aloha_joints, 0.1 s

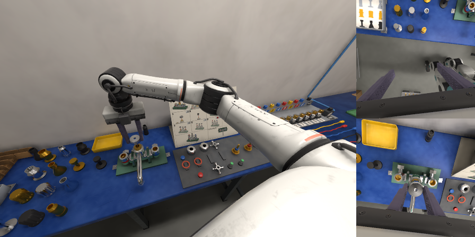R joints 84 13 -78 73 -99 99 -107, 528 -48 181, 0 0 -100, -25 -97 0, 46. L joints 110 81 -81 122 -71 112 -134, 320 360 311, 0 0 -100, 0 -100 0, 128. Torso joints 378. Base. Head -30 40. Camera 144 -42 576, 66 -38 -64, -50 -87 0
[1.924, 1.407, -1.409, 2.134, -1.231, 1.962, -2.339, 1.00, 1.474, 0.224, -1.359, 1.268, -1.720, 1.722, -1.871, 0.36, 0.378, 0.000, 0.000, 0.000, -0.521, 0.699]

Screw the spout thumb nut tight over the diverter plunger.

[1.924, 1.407, -1.409, 2.135, -1.231, 1.962, -2.339, 1.00, 1.467, 0.224, -1.362, 1.268, -1.724, 1.716, -1.871, 0.31, 0.378, 0.000, 0.000, 0.000, -0.519, 0.699]
